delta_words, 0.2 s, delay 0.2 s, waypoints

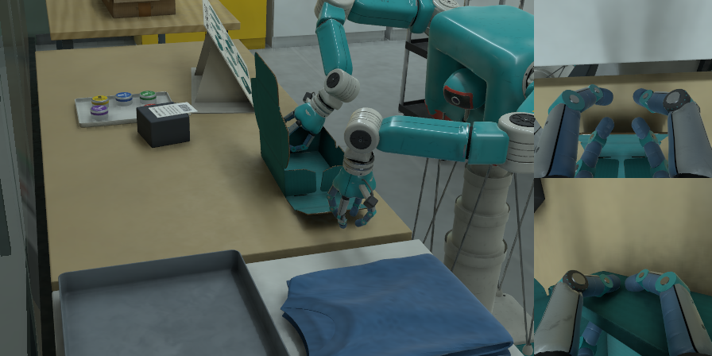R 66 794 1784, -64 77 7, 61 56 -56, 15, tips 0 -13 120, 12 0 119, 0 16 118, -16 0 119. L 188 768 1353, -5 99 16, -52 11 -85, 33, tips 0 23 123, 23 0 123, 0 -23 123, -23 0 123. Base. Camera 1629, 1 45 89, 100 -2 0

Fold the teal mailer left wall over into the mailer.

R left 1 down 10 cw 1 tipleft 1 close 15t500502499i495500498m500498499r504500498 L right 1 down 33 away 12 tipaway 0 open 40t500522500i522500500m500478500r477500500 B500500500
